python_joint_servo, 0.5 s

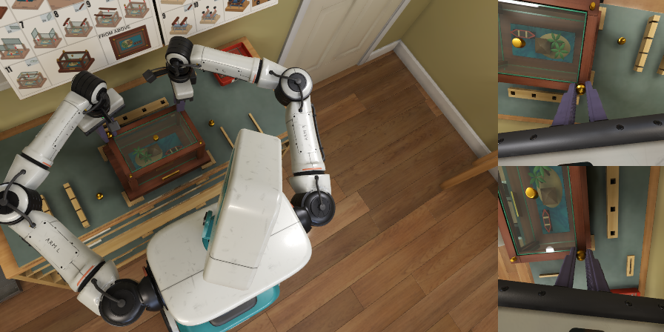R joints 104 20 -98 74 -76 90 -27, 534 -97 169, 0 1 -100, 99 -17 0, 18. L joints 95 27 -84 83 -86 99 -104, 517 133 168, 0 0 -100, -35 94 0, 19. Torso joints 384. Base. Camera -20 146 1237, 24 -30 -92, -45 -87 17
right.servo_j([1.822, 0.347, -1.717, 1.293, -1.321, 1.574, -0.474])
right.gripper.move(0.018)
left.servo_j([1.665, 0.479, -1.462, 1.440, -1.507, 1.729, -1.816])
left.gripper.move(0.019)
torso.move(0.384)
base.move(0.000, 0.000, 0.000)

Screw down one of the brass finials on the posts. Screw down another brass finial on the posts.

right.servo_j([1.856, 0.340, -1.774, 1.293, -1.280, 1.545, 0.056])
right.gripper.move(0.033)
left.servo_j([1.657, 0.475, -1.450, 1.431, -1.512, 1.740, -2.358])
left.gripper.move(0.034)
